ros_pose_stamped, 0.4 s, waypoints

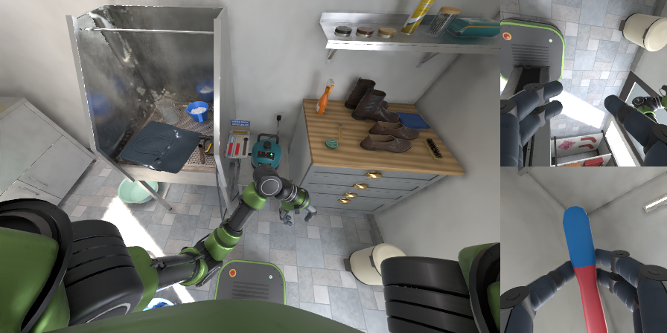R 161 -673 944, 61 -11 78, -24 92 32, 13, tips 0 -14 144, 12 17 146, -12 15 146. L 309 -150 1053, -20 -27 -94, 7 -96 26, 44, tips 0 31 146, 12 -30 147, -12 -30 147. Base. Head 5 55. Camera 107 6 1655, 57 5 -82, 9 -100 0
right_pose: {position: {x: 0.1610, y: -0.6726, z: 0.9442}, orientation: {x: 0.114, y: 0.310, z: 0.168, w: 0.929}}
right_gripper: {position: 0.0132}
right_thumb: {thumb_x: 0.0000, thumb_y: -0.0144, thumb_z: 0.1442}
right_index: {index_x: 0.0115, index_y: 0.0168, index_z: 0.1458}
right_middle: {middle_x: -0.0115, middle_y: 0.0149, middle_z: 0.1459}
left_pose: {position: {x: 0.3089, y: -0.1495, z: 1.0531}, orientation: {x: 0.985, y: 0.023, z: -0.105, w: 0.136}}
left_gripper: {position: 0.0439}
left_thumb: {thumb_x: 0.0000, thumb_y: 0.0310, thumb_z: 0.1457}
left_index: {index_x: 0.0115, index_y: -0.0303, index_z: 0.1471}
left_middle: {middle_x: -0.0115, middle_y: -0.0298, middle_z: 0.1467}
base: {forward: 0.0000, left: 0.0000, turn_left: 0.000}
head: {pan: 0.086, tilt: 0.959}

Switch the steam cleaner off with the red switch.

right_pose: {position: {x: 0.1587, y: -0.6747, z: 0.9431}, orientation: {x: 0.115, y: 0.310, z: 0.168, w: 0.929}}
right_gripper: {position: 0.0002}
right_thumb: {thumb_x: 0.0000, thumb_y: 0.0018, thumb_z: 0.1372}
right_index: {index_x: 0.0115, index_y: 0.0000, index_z: 0.1389}
right_middle: {middle_x: -0.0115, middle_y: 0.0007, middle_z: 0.1406}
left_pose: {position: {x: 0.3061, y: -0.1521, z: 1.0536}, orientation: {x: 0.985, y: 0.022, z: -0.104, w: 0.136}}
left_gripper: {position: 0.0436}
left_thumb: {thumb_x: 0.0000, thumb_y: 0.0314, thumb_z: 0.1457}
left_index: {index_x: 0.0115, index_y: -0.0304, index_z: 0.1471}
left_middle: {middle_x: -0.0115, middle_y: -0.0297, middle_z: 0.1468}
base: {forward: -0.0003, left: -0.0002, turn_left: 0.000}
head: {pan: 0.085, tilt: 0.960}
